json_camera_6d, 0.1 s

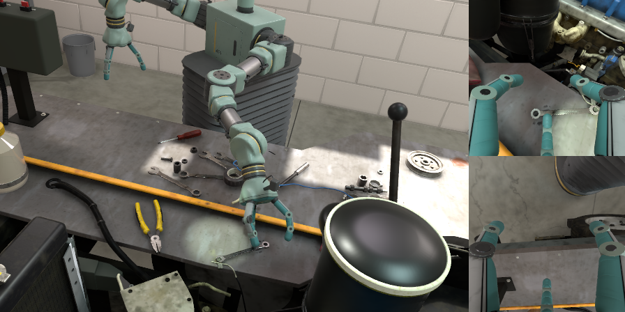R -407 -315 1489, -8 80 60, 65 50 -57, 142, tips 0 -82 147, 71 41 147, -71 41 147. L 77 201 1016, 17 96 -23, -58 -9 -81, 88, tips 0 50 146, 44 -25 147, -49 -27 146. Camera 796, 9 -80 -60
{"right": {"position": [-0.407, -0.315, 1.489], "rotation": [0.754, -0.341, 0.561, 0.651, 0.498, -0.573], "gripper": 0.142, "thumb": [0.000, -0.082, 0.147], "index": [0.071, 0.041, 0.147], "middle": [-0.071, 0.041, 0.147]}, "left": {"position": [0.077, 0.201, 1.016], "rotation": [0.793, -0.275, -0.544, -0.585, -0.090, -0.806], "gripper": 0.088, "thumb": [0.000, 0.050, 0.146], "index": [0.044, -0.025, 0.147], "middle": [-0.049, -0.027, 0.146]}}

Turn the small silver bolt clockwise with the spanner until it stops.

{"right": {"position": [-0.406, -0.313, 1.487], "rotation": [0.755, -0.342, 0.560, 0.651, 0.499, -0.572], "gripper": 0.142, "thumb": [0.000, -0.082, 0.147], "index": [0.071, 0.041, 0.147], "middle": [-0.071, 0.041, 0.147]}, "left": {"position": [0.082, 0.207, 1.015], "rotation": [0.792, -0.366, -0.488, -0.556, -0.106, -0.824], "gripper": 0.071, "thumb": [0.000, 0.051, 0.147], "index": [0.044, -0.025, 0.146], "middle": [-0.021, -0.003, 0.146]}}
